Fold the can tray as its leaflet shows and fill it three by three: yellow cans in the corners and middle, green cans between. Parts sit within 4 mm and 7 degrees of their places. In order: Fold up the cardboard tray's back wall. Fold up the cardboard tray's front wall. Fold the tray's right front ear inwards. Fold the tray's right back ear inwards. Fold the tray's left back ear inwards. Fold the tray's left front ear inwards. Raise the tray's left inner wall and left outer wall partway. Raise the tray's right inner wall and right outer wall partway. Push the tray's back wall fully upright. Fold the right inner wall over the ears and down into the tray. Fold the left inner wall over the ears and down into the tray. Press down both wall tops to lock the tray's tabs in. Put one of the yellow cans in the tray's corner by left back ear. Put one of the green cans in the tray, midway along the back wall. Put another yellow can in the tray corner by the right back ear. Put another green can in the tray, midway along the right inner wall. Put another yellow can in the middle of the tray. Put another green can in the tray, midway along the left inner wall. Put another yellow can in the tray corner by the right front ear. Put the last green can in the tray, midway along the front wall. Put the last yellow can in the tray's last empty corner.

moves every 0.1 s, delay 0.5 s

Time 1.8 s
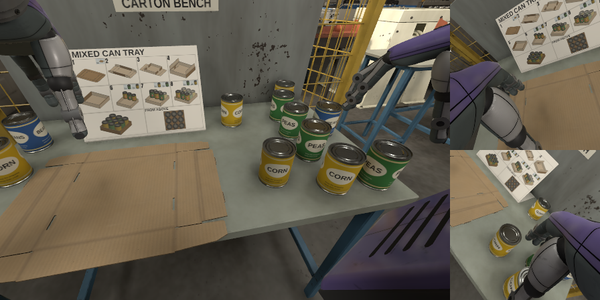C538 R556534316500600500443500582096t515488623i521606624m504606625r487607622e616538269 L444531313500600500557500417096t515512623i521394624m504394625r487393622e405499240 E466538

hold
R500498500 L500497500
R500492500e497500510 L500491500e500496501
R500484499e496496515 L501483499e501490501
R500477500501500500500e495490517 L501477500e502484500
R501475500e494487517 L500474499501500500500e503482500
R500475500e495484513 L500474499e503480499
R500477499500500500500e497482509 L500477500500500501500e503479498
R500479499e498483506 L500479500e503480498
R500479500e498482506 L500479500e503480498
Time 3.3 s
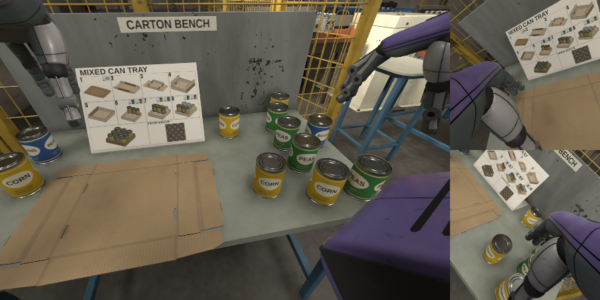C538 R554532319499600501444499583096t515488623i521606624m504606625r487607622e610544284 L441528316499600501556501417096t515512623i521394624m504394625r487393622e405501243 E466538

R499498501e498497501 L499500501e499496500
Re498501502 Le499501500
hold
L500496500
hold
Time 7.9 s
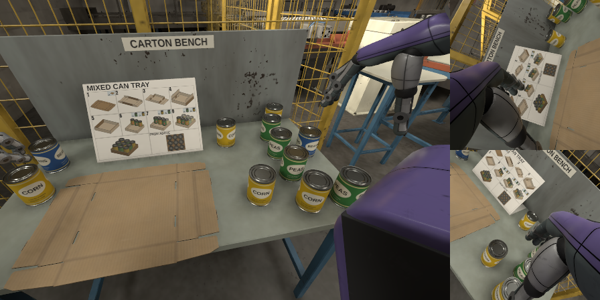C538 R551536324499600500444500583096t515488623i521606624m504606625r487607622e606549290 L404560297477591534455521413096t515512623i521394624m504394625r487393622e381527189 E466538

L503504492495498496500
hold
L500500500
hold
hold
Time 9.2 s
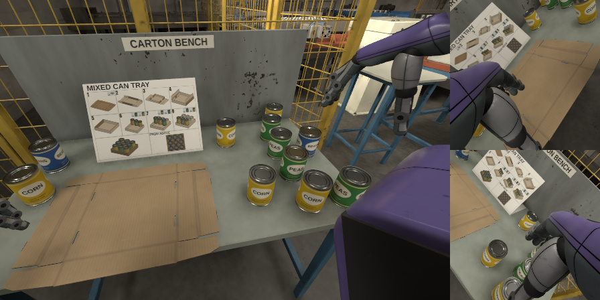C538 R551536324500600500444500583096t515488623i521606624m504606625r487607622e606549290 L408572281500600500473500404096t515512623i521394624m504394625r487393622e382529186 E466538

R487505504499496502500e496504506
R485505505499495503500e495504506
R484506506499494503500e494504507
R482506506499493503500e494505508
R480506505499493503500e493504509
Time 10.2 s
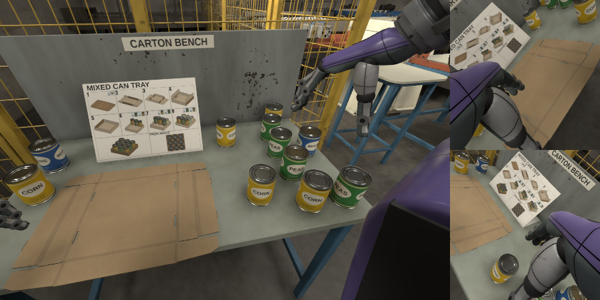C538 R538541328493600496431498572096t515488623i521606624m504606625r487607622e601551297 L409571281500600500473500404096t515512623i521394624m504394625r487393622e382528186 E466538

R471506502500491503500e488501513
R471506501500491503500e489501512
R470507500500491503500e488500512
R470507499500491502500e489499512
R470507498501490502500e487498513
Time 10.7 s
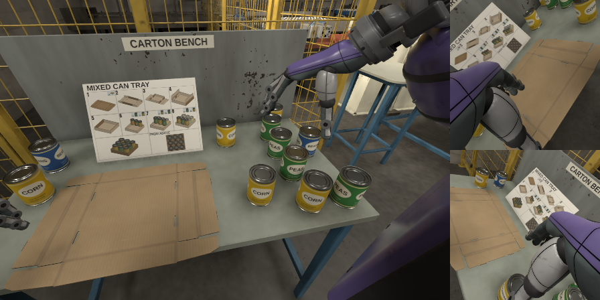C538 R524544330488599493421495561096t515488623i521606624m504606625r487607622e596553303 L408572281500600500473500404096t515512623i521394624m504394625r487393622e382529186 E466538

R471507497501491502500e488497512
R472508497501492501500e489496511
R472508496501491501500e489493511
R474509496501492501500e490492509
R477510496501493500500e491491508
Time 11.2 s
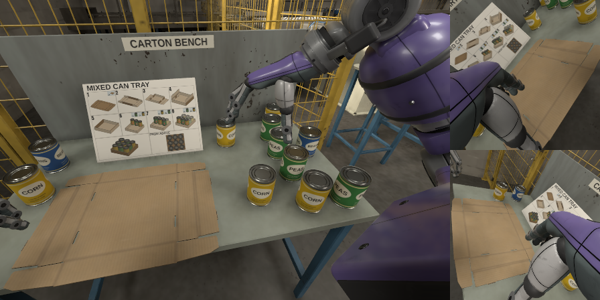C538 R508548330487599491411492546096t515488623i521606624m504606625r487607622e589551310 L408572281500600500473500404096t515512623i521394624m504394625r487393622e382529186 E466538

R479510496501493500500e491489508
R480511496502493499500e492489508
R482510497502494499500e493488507
R485510497502495499500e495487505
R487512498502496499500e496488504
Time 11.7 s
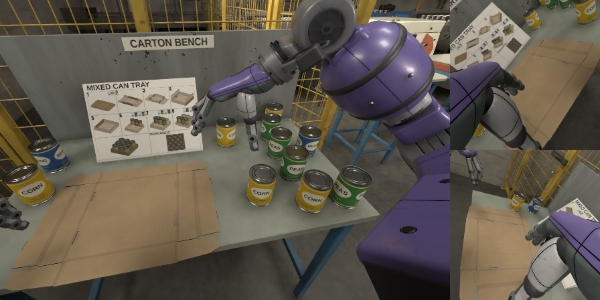C538 R493553328488599490405491530096t515488623i521606624m504606625r487607622e583547316 L408571281500600500473500404096t515512623i521394624m504394625r487393622e382528186 E466538

R489512499502496499500e497488503
R491511499502496498500e497488503
R493511500502497498500e496489503
R494511501502498498500e496489503
R496510501502498498500e497490502
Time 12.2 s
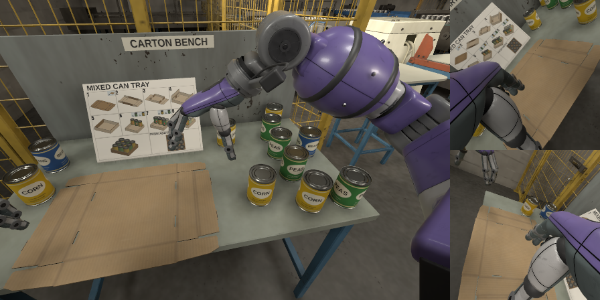C538 R483559326492599492402493519096t515488623i521606624m504606625r487607622e579541320 L409571281500600500473500404096t515512623i521394624m504394625r487393622e382529186 E466538

R497509502502498499500e500489500
R498509502502498499500e500490500
R499508503502499498500e498491501
R500507503e500493500
R500506502501500499500e499494500
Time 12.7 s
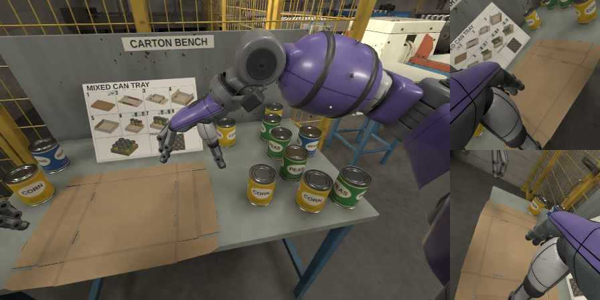C538 R479565326496600496401496513096t515488623i521606624m504606625r487607622e577535321 L409571281500600500473500404096t515512623i521394624m504394625r487393622e382528186 E466538

R500505502501499499500e500495500
R501504502501499499500e499496500
R501503502e501496499
R500503501
hold
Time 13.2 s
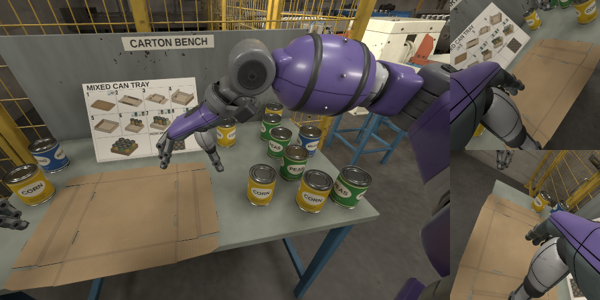C538 R478569328499600498401499511096t515488623i521606624m504606625r487607622e577530321 L409571281500600500473500404096t515512623i521394624m504394625r487393622e382529186 E466538

hold
hold
hold
B501502498
B505506493
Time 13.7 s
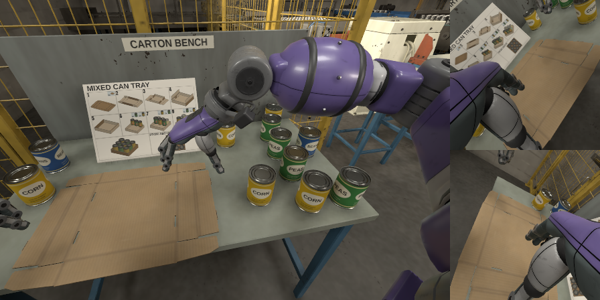C538 R478572329500600499400500510096t515488623i521606624m504606625r487607622e576529321 L408572281500600500473500404096t515512623i521394624m504394625r487393622e382529186 E466538

B510511486
B516517480
B520522474
L498501500 B524526469
B527529464
B530532460
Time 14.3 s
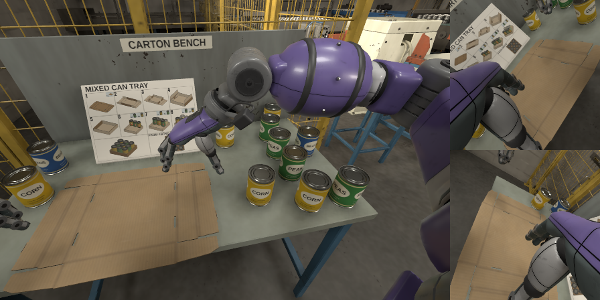C538 R478572329499600500400499510096t515488623i521606624m504606625r487607622e576529322 L408572281500600500473500404096t515512623i521394624m504394625r487393622e381529187 E466538

B531533459
B532534458
B532534458
B532534458
B530532460
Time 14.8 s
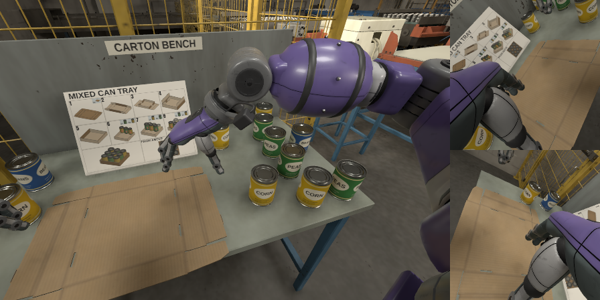C538 R478572329500600500400500510096t515488623i521606624m504606625r487607622e576529321 L408572281500600500473500404096t515512623i521394624m504394625r487393622e382529186 E466538

B527528465
B523525469
B519521474
B515517479
B510511486
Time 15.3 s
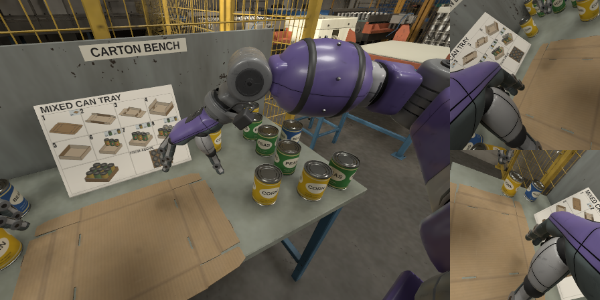C538 R478572329500600500400500510096t515488623i521606624m504606625r487607622e577529321 L408572281500600500473500404096t515512623i521394624m504394625r487393622e382529186 E466538

B505506493
hold
hold
hold
hold
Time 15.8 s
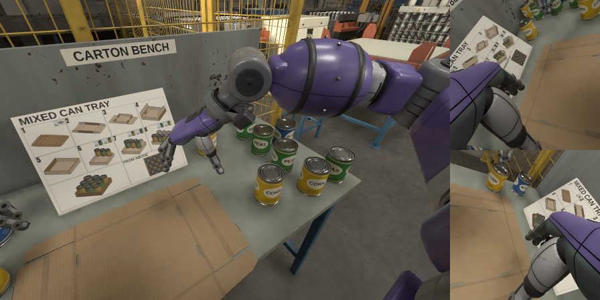C538 R479572329500600500400500510096t515488623i521606624m504606625r487607622e577529321 L409572281500600500473500404096t515512623i521394624m504394625r487393622e382529186 E466538

hold
E510504
E536513
E569525
E596534
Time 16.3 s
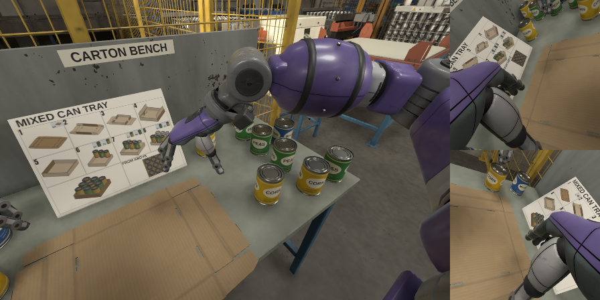C538 R478572329500600500400500510096t515488623i521606624m504606625r487607622e576529321 L408572281500600500473500404096t515512623i521394624m504394625r487393622e382529186 E466538

E608538
E599536
E572526
hold
hold
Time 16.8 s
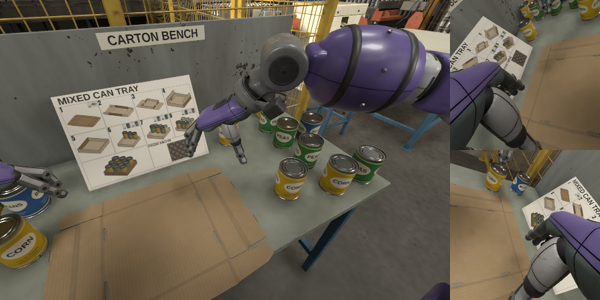C543 R502570331500600500405500533096t515488623i521606624m504606625r487607622e596528301 L423570301500600500451500413096t515512623i521394624m504394625r487393622e375527215 E479542

hold
hold
hold
hold
hold
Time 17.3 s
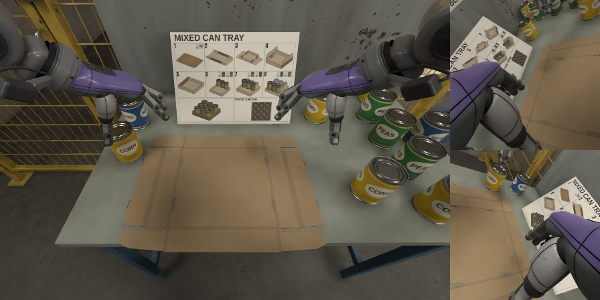C550 R538568324499600500424500564096t515488623i521606624m504606625r487607622e615525262 L453568324500600500423500436096t515512623i521394624m504394625r487393622e378524261 E500550

Lm500502500
Li498500500m500519499r500511501
Li496500500m500544486r500542494
Li495500500m502554462r502563467
Lm502539457r503549448
Li498500500m502516470r502521458
Lr501502478
Lm500501494
Lm500500496
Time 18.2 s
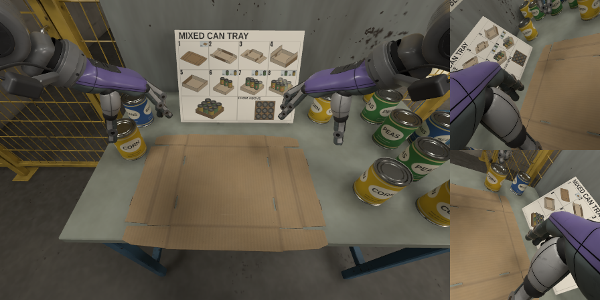C550 R539568324499600500424500565096t515488623i521606624m504606625r487607622e615525261 L454568324500600500423500436085t515512623i518394624m504430617r487426619e378524262 E501550

Rm500498500 Lr500500499
Ri498500500m500481499r500489501
Ri496500500m500456485r500458494
Ri495500500m502446462r502437467
Rm502461457r503452448
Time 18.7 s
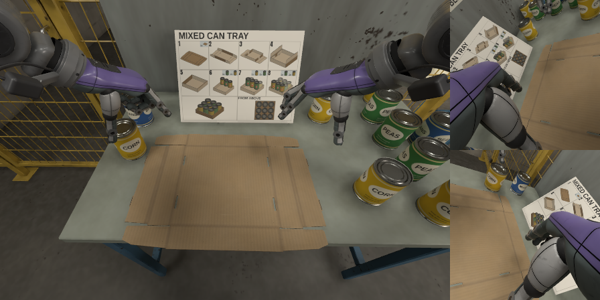C550 R539568324499600500424500565096t515488623i521606624m504606625r487607622e615525261 L454568324500600500423500436072t515512623i515394624m506457576r490460567e378524262 E501550

Ri498500500m502484471r502481459
Rr501497481
Rm500499494r500499493
Ri500499500m500500495r500500495
R493507499500497501500t500506502i500494502 L503506505500499500500t500494502i500506502
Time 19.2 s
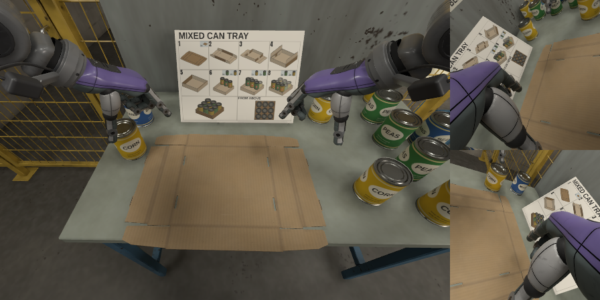C550 R539568324499600500424500565075t515488623i516605624m505551597r489548600e615525261 L454568324500600500423500436072t515512623i515394624m506457575r490460566e378524262 E501550

R482517498500493501500t500511501i500489501 L508516513499498501500t500489502i500511502
R472527498501490502500t500511501i500485498 L512526521498497502500t500489501i500512501
R465533497501487503500t500510499i500489495 L515532527498495502500t500490499i500511496
R461537495501486503500t500509495i500490488 L517536529498494502500t500492495i500510491
R460538495501485504500t500511489i501489485 L518538530498495502500t500490490i501512484
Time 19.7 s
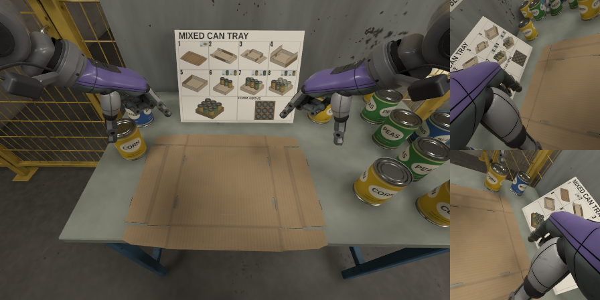C550 R538568324499600500424499564071t515488623i515604624m506543575r490540567e614526262 L454568325500600500423500436071t515512623i515395624m506457575r490460566e378525263 E501550

R461537496502485504500t501511484i500496493e479517526 L518536530498495502500t501488483i501509486e526510530
R460538496502485503500t499504491i500497495e476518527 L519537531499494502500t500495491i500503493e529510529
R460536496501485503500t500504493i500499497e473521525 L518536531499494502500t500496493i500501498
R459535495501485504500t499502500i500498499e470524524 L518536531498495502500t499499500i500501500m500500499r500500499
R458534496502485504500t500508499i501493499m500500497r500500497e468525522 L518536530499495502500t500494499i501506498m500500497r500500498
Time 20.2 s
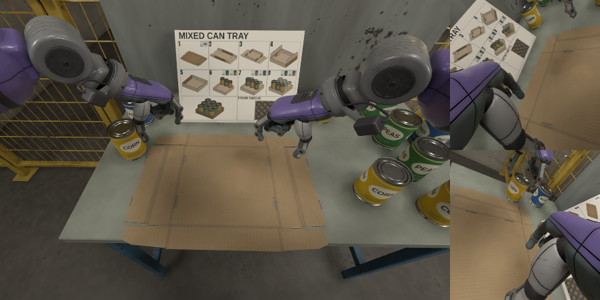C550 R520584321495600500411496546041t516506622i516582616m506543574r490540566e607533274 L461584337497600495428495430043t516494622i515416619m506457575r490460566e388529278 E501550

R457534495502484504500t500501498i500500499m500500501r501500500e464527520 L518537531499494503500t500499498i500501499m500499500r500499500
R457532495502484504500i500502499m500500501r500500501e462527517 L518534532499494503500i499498500m500500501r500500501
R458531496501485504500 L518533530498495502500i499497501r500500501
R467530497501488503500 L516530526499495502500
R483526499501494501500 L511522521500496501500
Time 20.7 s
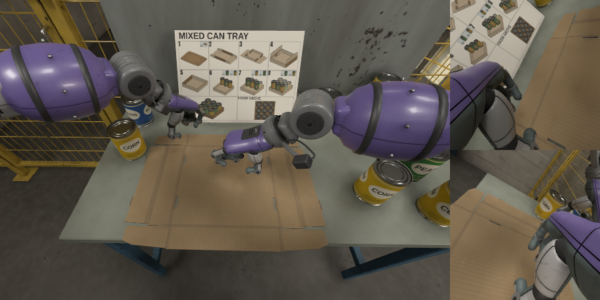C550 R498604319489599500402489518029t515516609i516577609m506543574r490540566e591545288 L471604354494599490436488424030t516485609i516423608m506457574r490460566e406537293 E501550

R496521500501498501500 L507512513500498501500
R501516501 L503505505
R503513501
hold
Rt500497501
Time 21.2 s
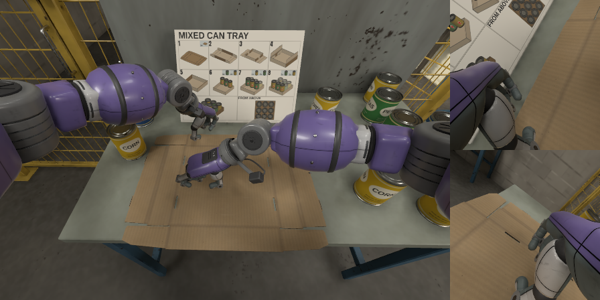C550 R477621317483599498402483492028t516517607i516577608m506543574r490540566e573559293 L480621369491598485444483419029t516484607i516423608m506457574r490460566e428547301 E501550

hold
Rt499496502
hold
Rt498495502
L499500503
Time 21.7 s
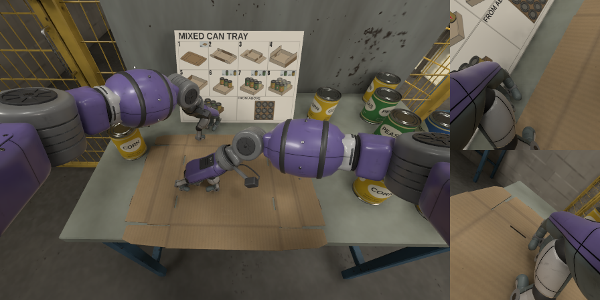C550 R477625318483599499402483491026t517519606i516577608m506543574r490540566e572560294 L481624371490598485445482418029t516484607i516423608m506457574r490460566e431549302 E501550

Rt498495502
Rt498494501
Rt497494501
hold
L500501501
R503513501t498494501 L500505500
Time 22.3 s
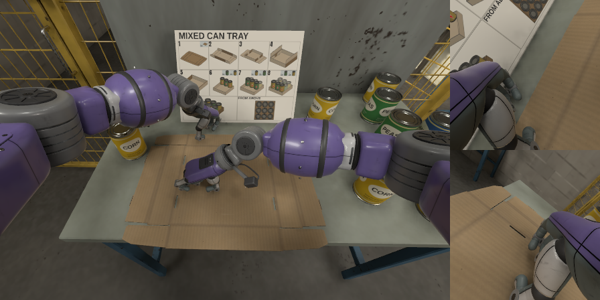C550 R477624318484599499402484492027t517518607i516577608m506543574r490540566e572560294 L481623372490598485445482418029t516484607i516423608m506457574r490460566e431548302 E501550

R503513502 L499509499
R503514502 L499507497
R503514502t497493501 L499503494
L499503492
L499503493
Rt497492500 L499502493
Rt496492500 L500502492499500500500
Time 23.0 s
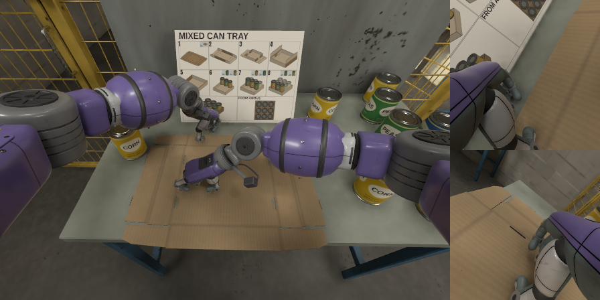C550 R477624318484599499402484492027t517518607i516577608m506543574r490540566e572560294 L481625371490599486445483418029t516484607i516423607m506457574r490460566e430549302 E501550

L501499494
L501496498i501507499
L502496509i502509498
Rt495492500 L502499518i502511497
L501506514
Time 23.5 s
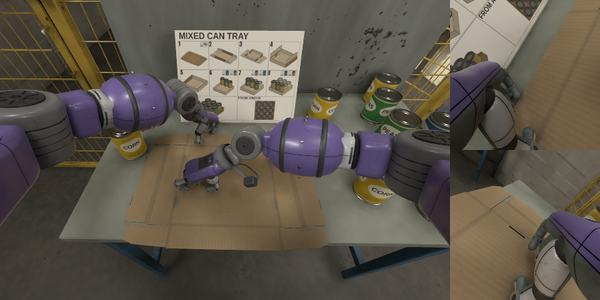C550 R477624318484599499402484492028t517517607i516577608m506543574r490540566e572560294 L480625367491599486446484418031t516484607i515418608m506457574r490460566e425548301 E501550

Rt496492499 L500510506i500499500e508502501
L499507500i499497501
L500502498
L500502494
L499502492i500499501
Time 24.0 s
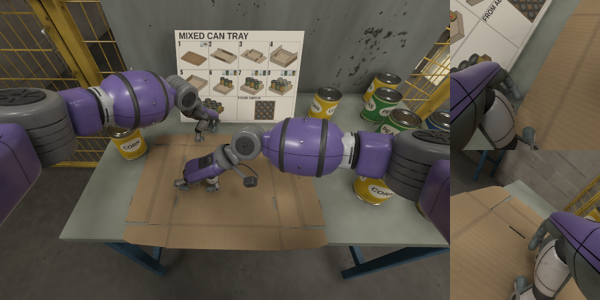C550 R477624318484599499402484492028t516517607i516577608m506543574r490540566e572560294 L481623371491598486445483418028t516484607i517426607m506457574r490460566e430549302 E501550

L499502491
Rt495491498 L500502492
L501499494498500501500
L502495496497501502500i501506500
L502492497497502502500i501509499
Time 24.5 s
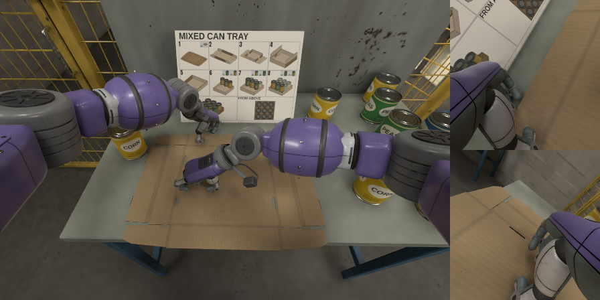C550 R477624318484599499402484492028t516517607i516577608m506543574r490540566e572560294 L481625369491599486445483418029t516484607i516423607m506457574r490460566e428548302 E501550

Rt495492498 L502490497497502501500i502511498
L502487496497503501500i502513497
L502484495496505502500i503515496
L502484493496506502500i503516495
L501485489497506502500i503517494
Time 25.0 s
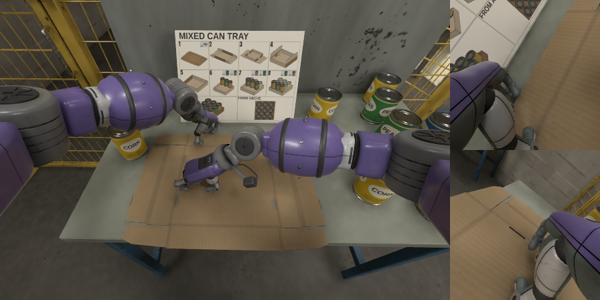C550 R477624318484599499402484492029t516516607i516577608m506543574r490540566e572560294 L480623366489598484446481418033t516484607i515415609m506457574r490460566e426546301 E501550

Rt495492497 L500488485498506501500i503516495
L499493482499506499500i503514495e484491496
L498498481501506498500i502512496
L497502482502506498500i501509497
L497505483502506498500i501507498
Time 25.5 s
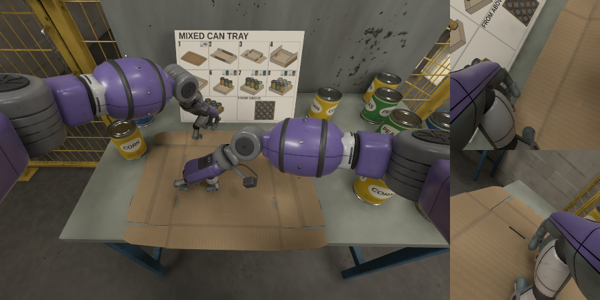C550 R476624318484599499402484492029t516516607i516577608m506543574r490540566e572560294 L480615364485597480442475422031t516484607i515418608m506457574r490460566e424542302 E501550

L498508484501506498500i501504499
Rt496493497 L498510486501505498500i500503500
L498511487501505498500i500501501
L498511490501504498500i500500502
L499511492500503499500i500499502
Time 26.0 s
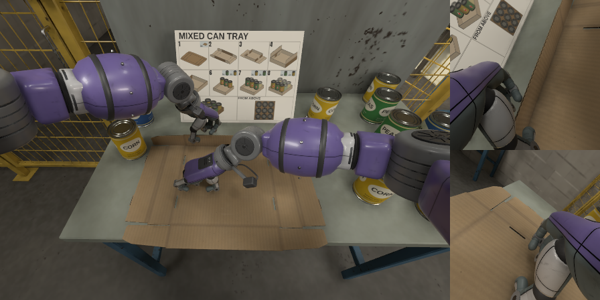C550 R476624318484599499402484492029t516517607i516577608m506543574r490540566e572560294 L479613355485598484434478428026t516484607i517428605m506457574r490460566e415540299 E501550

L499508496i500498502
Li499497502
Li499497503
L500506500i499496503
L500505502i499495503
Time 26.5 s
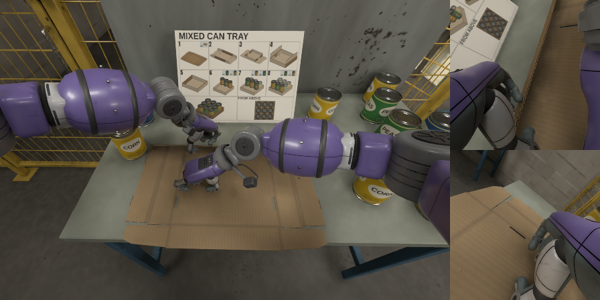C550 R477625318484599499402484492028t516517607i516577608m506543574r490540566e572560294 L479616348488599489428483433026t516484607i517428605m506457574r490460566e410542296 E501550

L501499509498498502500i499495503
L502492517497495503500i499496503
L502487522496493504500i500497502
R504511502t497492498 L502484520496494503500
R504501499 L502475511498499501500e505484504
R503490494499501501500 L501472500501505498500i500502499
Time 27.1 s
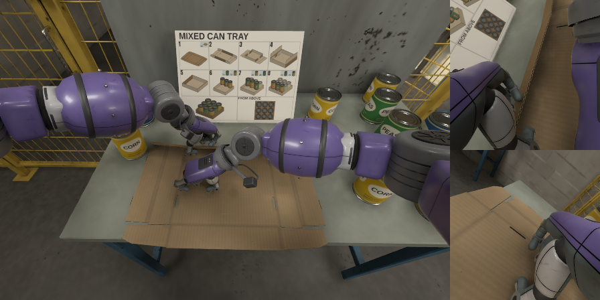C550 R477625318484599499402484492029t516517607i516577608m506543574r490540566e572560294 L479617348488599488428483433029t516484607i516424607m506457574r490460566e411542297 E501550

R499484485500508502500t500495498 L501487490503514494500i500502498
R496485478500516503500t503502499 L501506483503520491500i500502498
R494492475500519503500t503504499e515512487 L500515482503521491500
R494497477501519503500t503504499e511536475 L501515485503519492500
R495500477501521503500e506548468 L502515485503520492500
